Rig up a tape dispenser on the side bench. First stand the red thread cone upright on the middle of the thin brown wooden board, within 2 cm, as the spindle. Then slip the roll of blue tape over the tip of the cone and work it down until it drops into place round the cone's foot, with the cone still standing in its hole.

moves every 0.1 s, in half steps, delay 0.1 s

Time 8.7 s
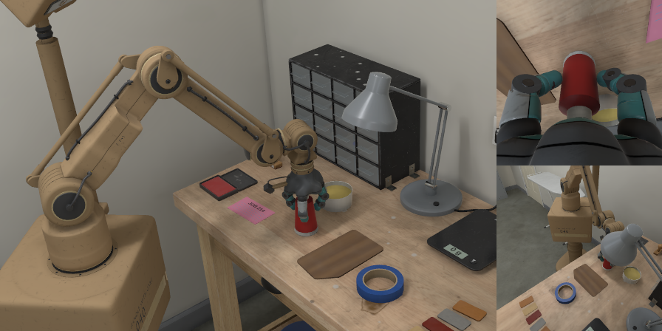C530 R508773663500600500517500599050t500463620i533519619m472516620e433654637

Rt500507497i492495497m507496496
Rt500509497i489494496m510494495
R500496500m509495495
R501476496
R505456489
R521450461
R539456434
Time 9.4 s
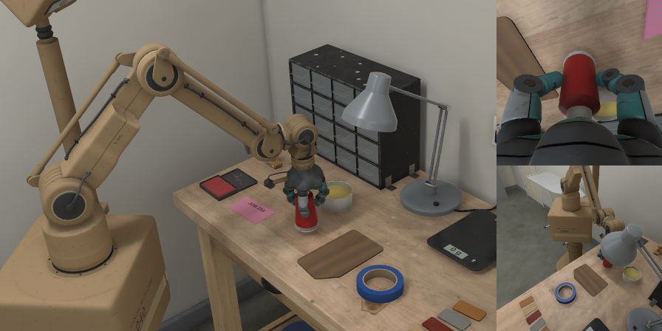C530 R509767662500600500517500599048t500465619i532518619m473515619e431652636

R554474413
R558490406
R555502409
R550508417
R540516433
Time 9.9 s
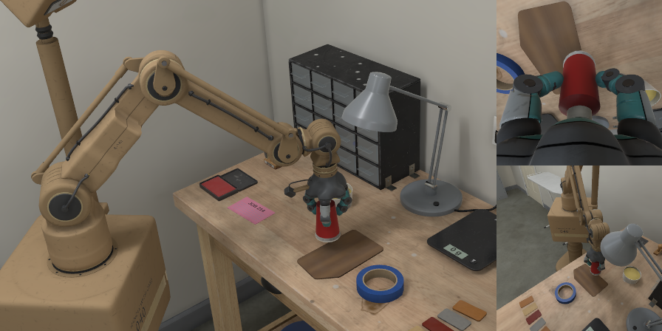C530 R523764638499600500517500599048t500465619i532518619m473515619e436655624

R530522451
R517524474
R505518489
R500508497
hold
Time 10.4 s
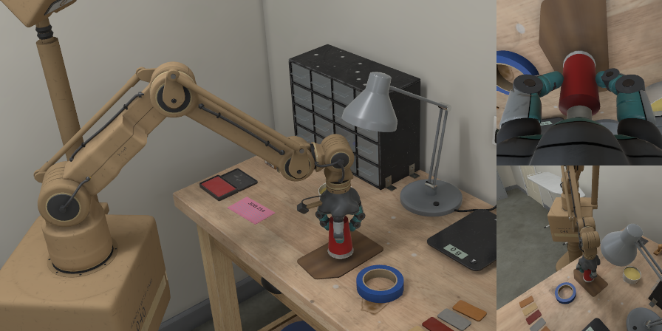C530 R528769631500600500517500599048t500465619i532518619m473515619e440659622

R499498501
hold
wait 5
R497500500
R497504500
R500506500
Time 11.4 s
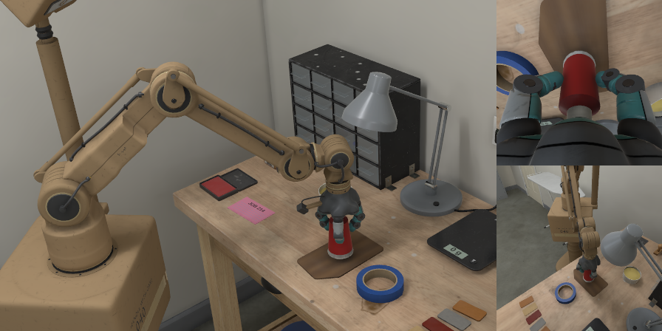C530 R528769631500600500517500599048t500465619i532518619m473515619e440659622

R500508500
R500510500
R499510499i490496496
R500508500
R500508500i490496496
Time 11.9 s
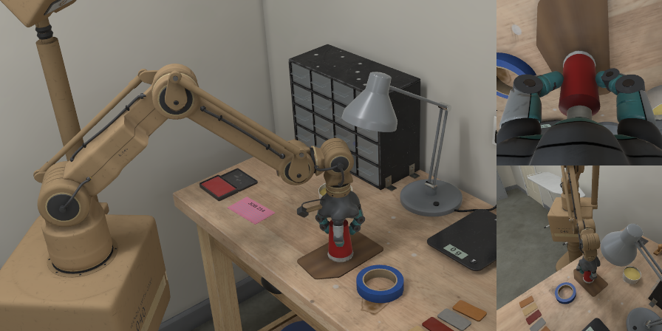C530 R528772631500600500517500599048t500465619i532518619m473515619e441661622

R499508501i490496496
R500498500i490496496
Ri490496496
Ri490496496
Ri490496496
